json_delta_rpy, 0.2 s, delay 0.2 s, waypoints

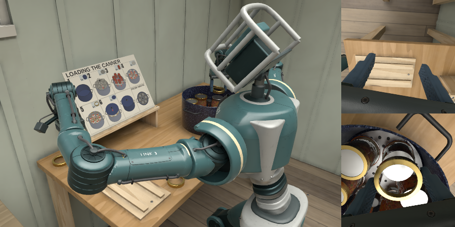R 463 -554 189, 0 -1 -100, -64 -77 1, 73. L 440 398 261, 0 0 -100, 99 -17 0, 74. Base. Camera -247 755 765, 56 -69 -45, -77 -64 1

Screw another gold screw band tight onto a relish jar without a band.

{"right": {"position": {"x": 2.6, "y": -4.3, "z": -19.8}, "grip": 0.57}, "left": {"position": {"x": -0.8, "y": -0.4, "z": 0.2}}, "base": {"forward": 0.0, "left": -0.8, "turn_left": 0.0}}
